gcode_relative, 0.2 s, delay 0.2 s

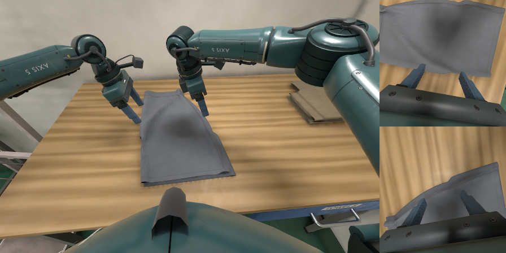R 531 -89 943, 0 -32 -95, -100 -3 1, 80. L 519 129 941, 0 -34 -94, -100 -3 1, 80. Base. Head -5 46. Camera 110 -7 1276, 69 -6 -72, -9 -100 0

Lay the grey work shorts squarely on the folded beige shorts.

T1 G91 G1 X1.7 Y0.7 Z-26.1
T2 G91 G1 X1.0 Y-3.6 Z-25.0
